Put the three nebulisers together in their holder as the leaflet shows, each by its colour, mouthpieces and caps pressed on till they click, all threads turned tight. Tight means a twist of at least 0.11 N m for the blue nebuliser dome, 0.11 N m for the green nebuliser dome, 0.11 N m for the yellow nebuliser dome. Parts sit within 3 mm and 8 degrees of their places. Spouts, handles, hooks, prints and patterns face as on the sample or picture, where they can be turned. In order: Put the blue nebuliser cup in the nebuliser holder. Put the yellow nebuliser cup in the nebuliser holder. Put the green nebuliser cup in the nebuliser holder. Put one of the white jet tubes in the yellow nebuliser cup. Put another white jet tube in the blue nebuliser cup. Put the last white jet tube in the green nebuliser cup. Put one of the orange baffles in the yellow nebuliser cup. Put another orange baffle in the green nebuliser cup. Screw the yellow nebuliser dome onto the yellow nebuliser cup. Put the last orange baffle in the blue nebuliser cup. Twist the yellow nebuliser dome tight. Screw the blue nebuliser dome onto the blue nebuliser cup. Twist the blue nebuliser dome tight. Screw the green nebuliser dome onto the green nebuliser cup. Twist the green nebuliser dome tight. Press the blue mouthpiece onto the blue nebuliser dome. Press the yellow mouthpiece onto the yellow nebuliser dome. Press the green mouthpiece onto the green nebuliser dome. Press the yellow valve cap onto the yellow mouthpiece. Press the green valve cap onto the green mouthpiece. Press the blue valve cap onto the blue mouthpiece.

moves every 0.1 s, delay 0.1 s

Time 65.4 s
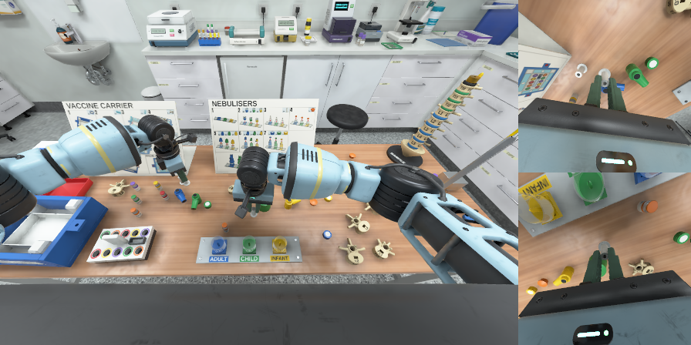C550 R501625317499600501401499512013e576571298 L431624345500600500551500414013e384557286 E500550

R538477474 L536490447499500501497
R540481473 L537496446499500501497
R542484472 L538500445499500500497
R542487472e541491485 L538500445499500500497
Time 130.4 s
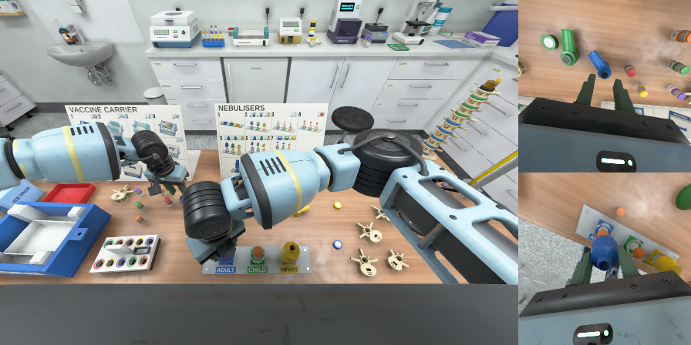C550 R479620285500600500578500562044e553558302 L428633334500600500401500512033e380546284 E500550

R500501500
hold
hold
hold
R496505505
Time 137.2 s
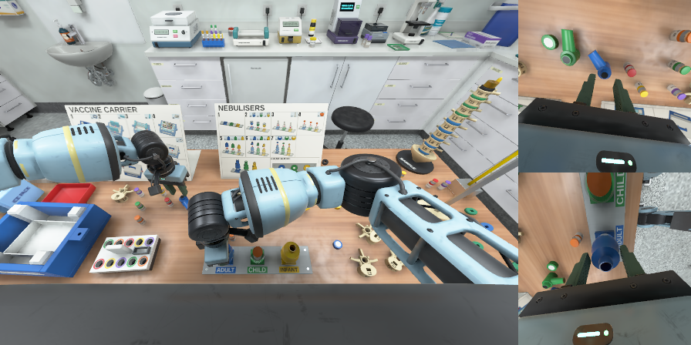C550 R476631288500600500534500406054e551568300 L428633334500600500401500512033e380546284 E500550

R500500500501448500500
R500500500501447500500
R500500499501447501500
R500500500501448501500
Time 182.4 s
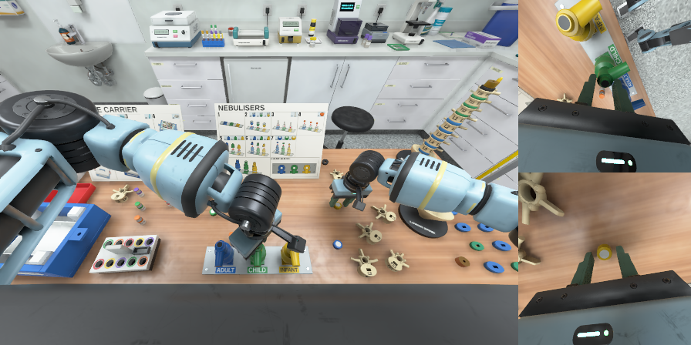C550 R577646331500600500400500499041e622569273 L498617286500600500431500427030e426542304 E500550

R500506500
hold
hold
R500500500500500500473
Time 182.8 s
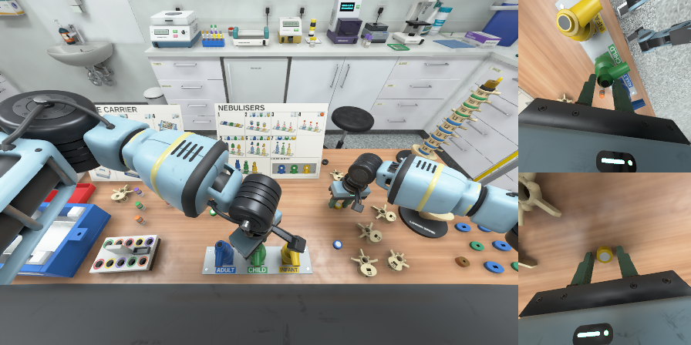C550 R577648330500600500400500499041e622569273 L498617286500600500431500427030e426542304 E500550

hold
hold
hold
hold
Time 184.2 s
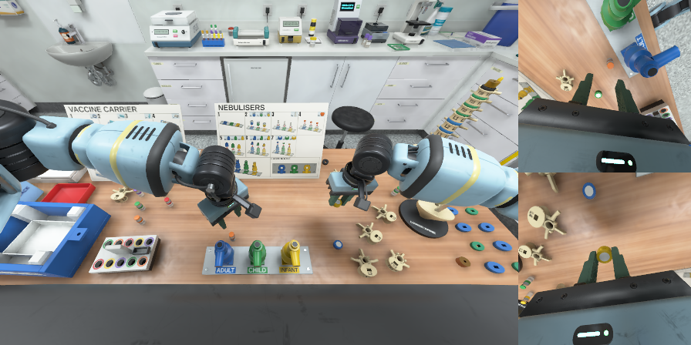C550 R556618313500600501400500499026e623560276 L472622309500600500426500433041e400543297 E500550

R451477458 L460528537501505500500
R452477458e471497526 L468528530501505500500
R453478459 L477525522
R460483464 L488518512500502501500
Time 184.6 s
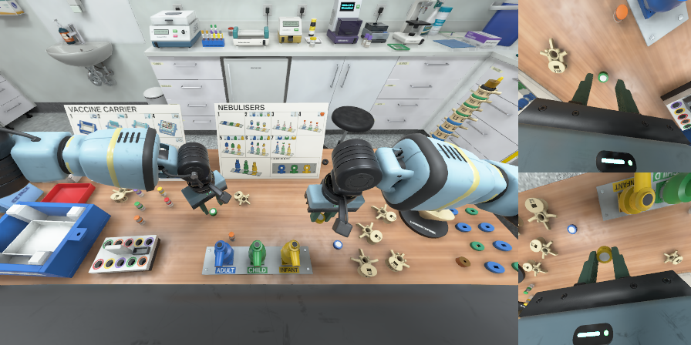C550 R535609296500600501400500499026e610559287 L458634322500600500422500438041e394549293 E500550

R467489471498500501500 L495512505
R478496481 L499506501
R489501490 L500503500
R496503496500500500500
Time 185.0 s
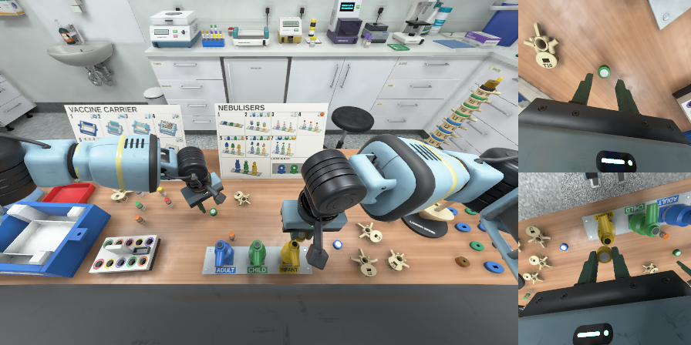C550 R525606287500600500400500499026e600560293 L456638324500600500421500439041e394550293 E500550

R498503499 L501501500
hold
R500501500
hold
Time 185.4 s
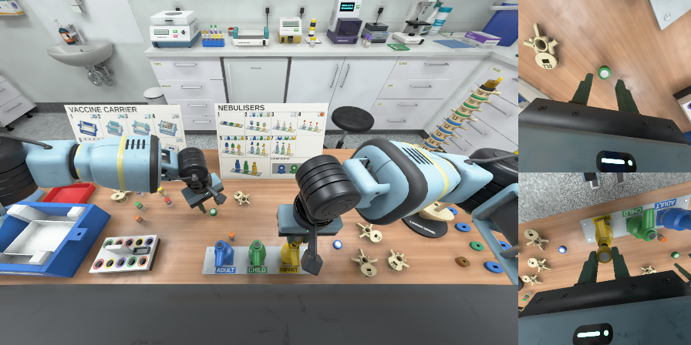C550 R524607287500600500400500499026e600561293 L456638324500600500421500439041e394551293 E500550

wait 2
R500507500
R500514500
R500516500
R500514499
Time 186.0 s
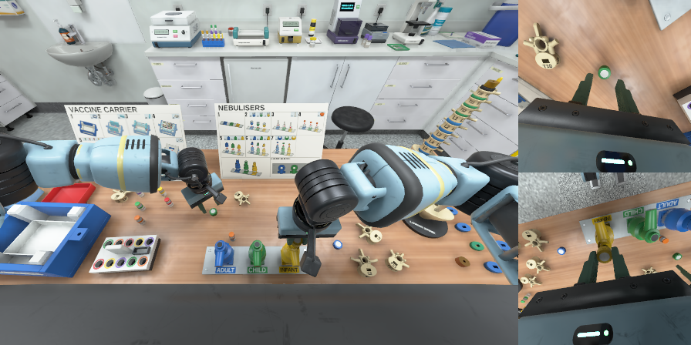C550 R524612287500600500400500499026e600564292 L456638324500600500421500439041e394551293 E500550

R500512500
R500511500
R500510500
R500508500
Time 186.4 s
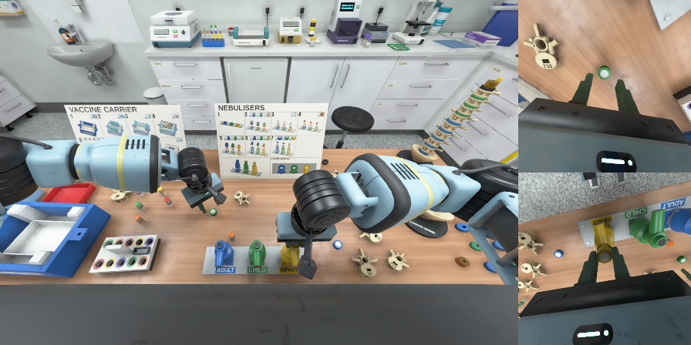C550 R524616287500600500400500499026e600566292 L456638324500600500421500439041e394551293 E500550

R500510500
R500512500
hold
hold
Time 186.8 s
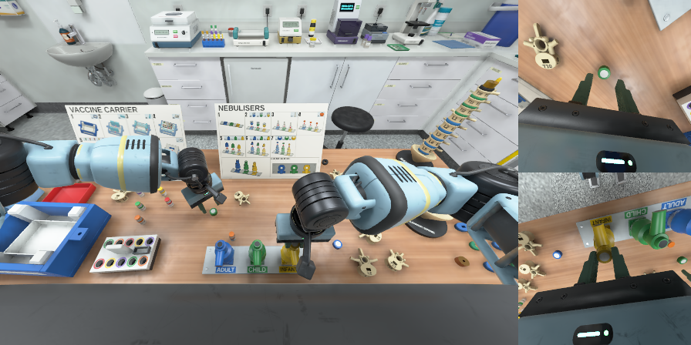C550 R524617287500600501400500499026e600567292 L456638324500600500421500439041e394551294 E500550

R501509500
R501506500
R501503500e501498500
R501501500
hold
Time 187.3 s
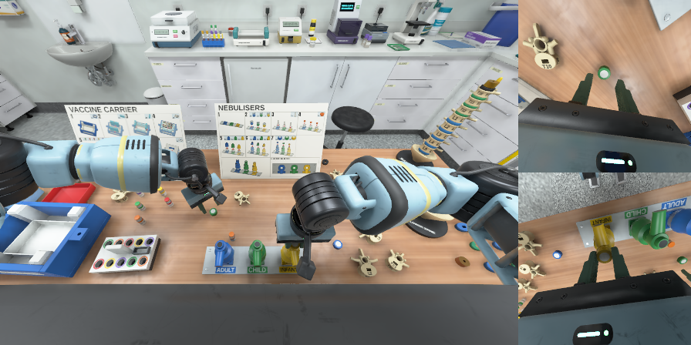C550 R524616287500600500400500499026e600566292 L456638324500600500421500439041e394551294 E500550

hold
R500500500500500500500
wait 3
R500500500500500500512 L500507500
L500514501
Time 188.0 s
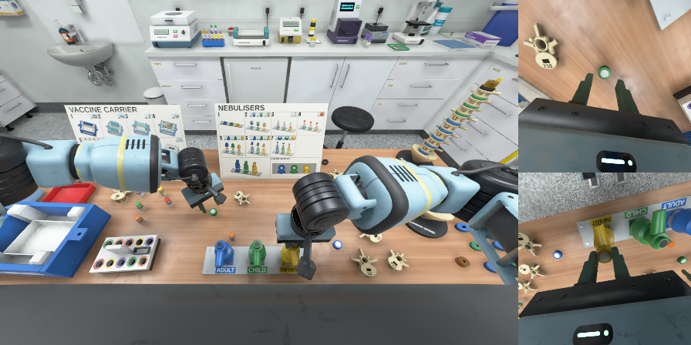C550 R524616287500600500400500499028e600566292 L456638324500600500421500439041e395551294 E500550

L500518501
L500517500
L500514500
L500511500
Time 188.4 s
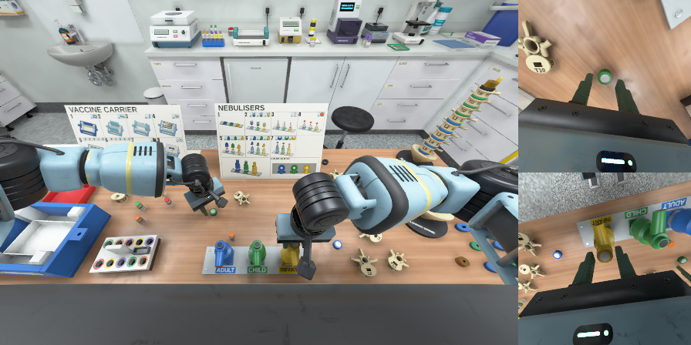C550 R524616287500600500400500499038e600566292 L456646324499600500421499439041e396555294 E500550

L500508500
L500506500
hold
hold
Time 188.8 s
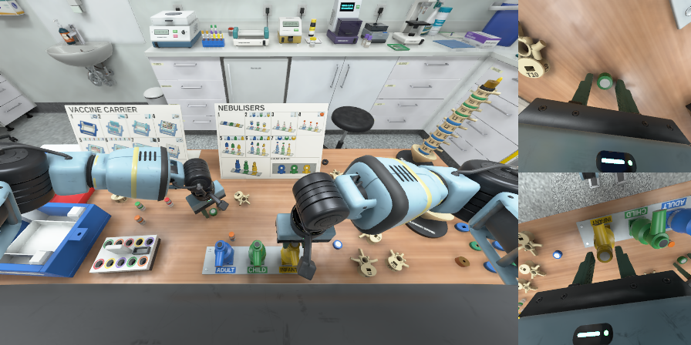C550 R524616287500600500400500499038e600566292 L456649324499600500421500439041e397557294 E500550

L500500500500500499473
hold
hold
hold
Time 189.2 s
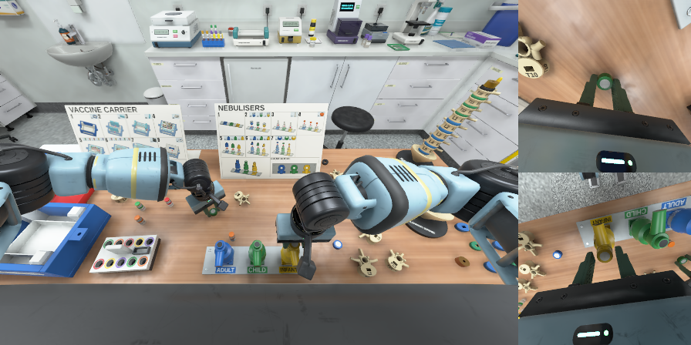C550 R524616287500600500400500499038e600566292 L456649324500600500421500439026e396557294 E500550

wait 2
R500493500 L500492500
R502484500 L500482499
R509475501 L502467497
R518472503500499499504 L507456493
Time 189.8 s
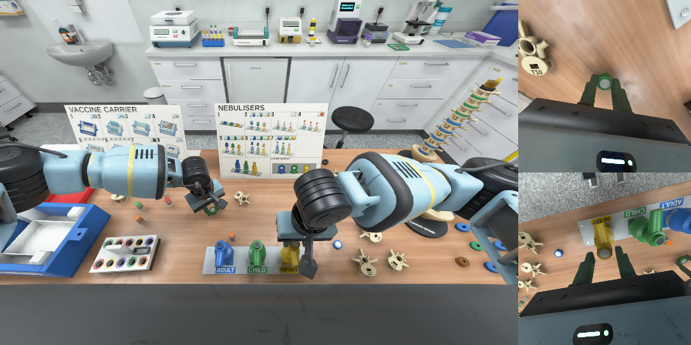C550 R526610287499600500400499499038e602562292 L457641323501600500421501439026e394553293 E500550

R531487508500497499500 L518453483e502473503
R541507510500495500500 L529459472499500501500
R546520510500493500500 L537466466
R544524510500491500500 L540471464
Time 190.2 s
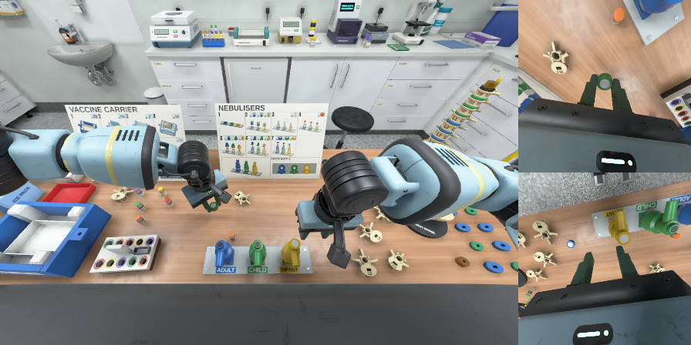C550 R539609290500600500400500493042e617560281 L466624315500600500421500439026e398543296 E500550

R542526510500490500500 L540474462
R540528510501490500500 L541475461
R537532509501491499500 L541476462
R532536508500493499500e516502477 L540477463e541486511
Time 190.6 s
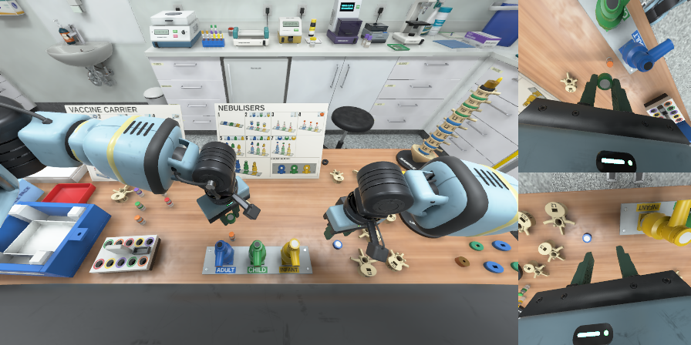C550 R557621294499600500402500479042e630561266 L483613299500600500421500439026e412538301 E500550

R521536506500496500500e508504486 L533484469
R510531503501498500500 L524491477500500500500
R503521501 L514498486
R500512500 L508501493
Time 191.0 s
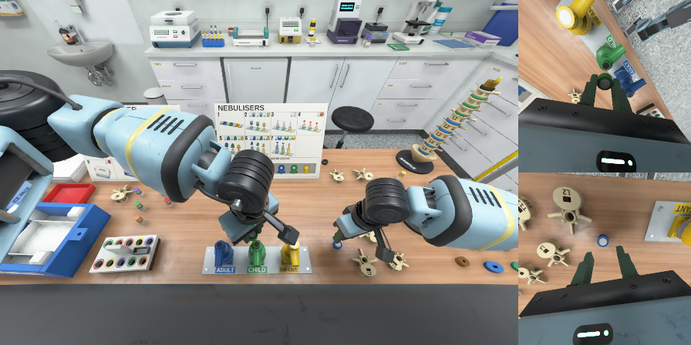C550 R565635295500600500404500473042e632564262 L496606287500600500421500439026e424535304 E500550

R499506500500500500500 L503503497
R499504500
L500502500
hold
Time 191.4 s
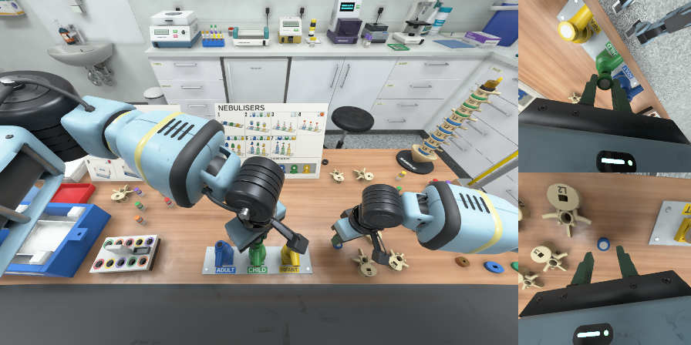C550 R565638295500600500404500473042e632565262 L498607285500600500421500438026e425536304 E500550

hold
hold
R500500500 L500507501
L500513502
L500515501
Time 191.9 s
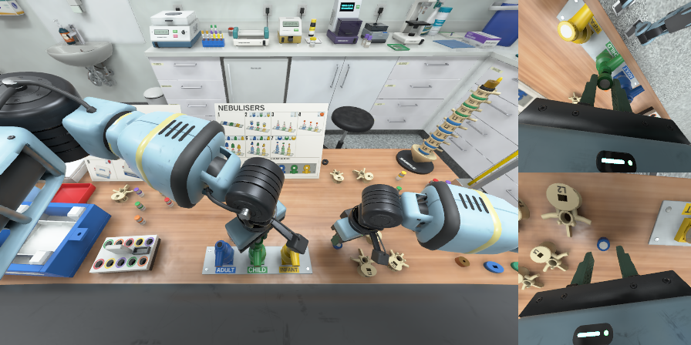C550 R565638295500600500404500473042e632565262 L498610286500600500421500439026e426538304 E500550

L499514500
L500513500
L500511501
L500510501
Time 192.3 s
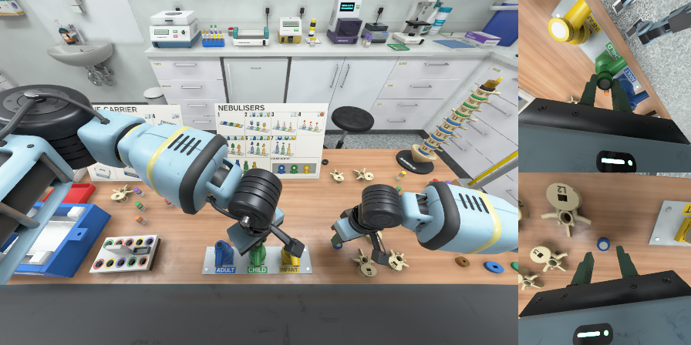C550 R565638295500600500404500473042e632565262 L498616286500600500421500439026e426541304 E500550

L500508500
L499510500
L499512500
hold
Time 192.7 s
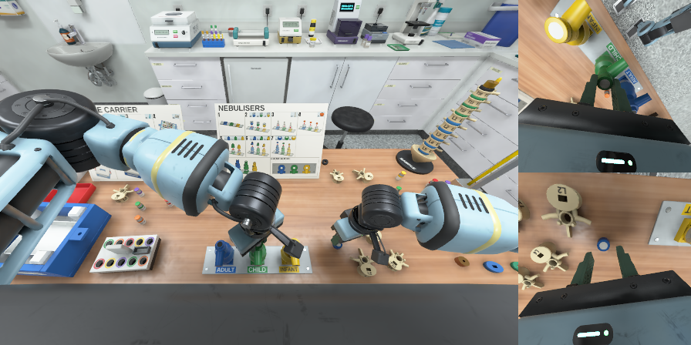C550 R565638296500600500404500473042e632565262 L498617286500600500421500439026e426542305 E500550

hold
L499509500
L499506500
L499503500
L499501500
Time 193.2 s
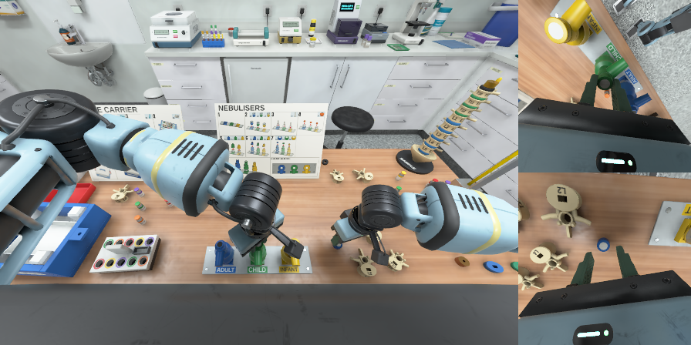C550 R565638295500600500404500473042e632565262 L498617286500600500421500439026e426542305 E500550

hold
hold
R501509499 L500501500500500501512
R502519499
R502521499
